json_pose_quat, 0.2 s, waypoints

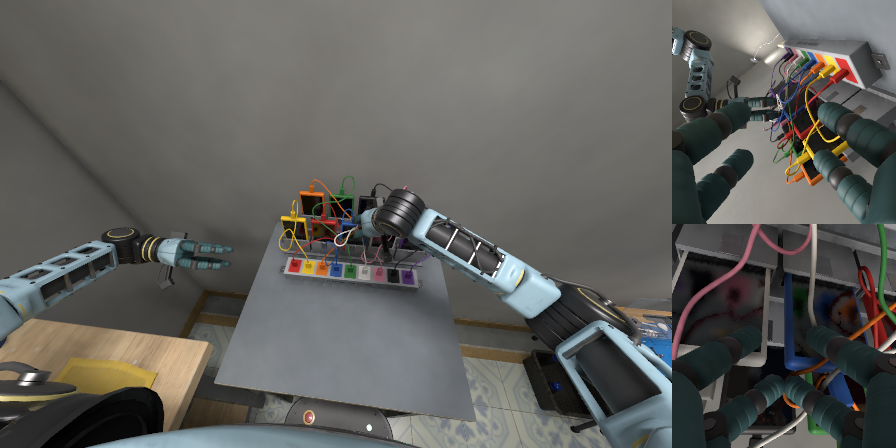R 543 -28 161, 56 17 -81, -28 96 0, 28, tips 19 -21 131, 19 22 131, -19 7 128, -19 -7 129. L 403 332 151, 11 -97 -21, 58 24 -78, 42, tips 19 29 131, 19 -29 131, -19 -30 131, -19 29 131. Base. Camera 130 12 624, 66 8 -75, 13 -99 0
{"right": {"position": [0.543, -0.028, 0.161], "rotation": [0.303, -0.137, 0.942, 0.044], "gripper": 0.028, "thumb": [0.019, -0.021, 0.131], "index": [0.019, 0.022, 0.131], "middle": [-0.019, 0.007, 0.128], "ring": [-0.019, -0.007, 0.129]}, "left": {"position": [0.403, 0.332, 0.151], "rotation": [0.234, 0.204, 0.751, -0.582], "gripper": 0.042, "thumb": [0.019, 0.029, 0.131], "index": [0.019, -0.029, 0.131], "middle": [-0.019, -0.030, 0.131], "ring": [-0.019, 0.029, 0.131]}, "base": [0.000, 0.000, 0.000]}

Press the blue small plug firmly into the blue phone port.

{"right": {"gripper": 0.029, "thumb": [0.019, -0.023, 0.131], "index": [0.019, 0.023, 0.131], "middle": [-0.019, -0.002, 0.124], "ring": [-0.019, -0.001, 0.127]}, "left": {"position": [0.403, 0.332, 0.150], "rotation": [0.234, 0.204, 0.752, -0.582], "gripper": 0.043, "index": [0.019, -0.030, 0.131], "ring": [-0.019, 0.030, 0.131]}}
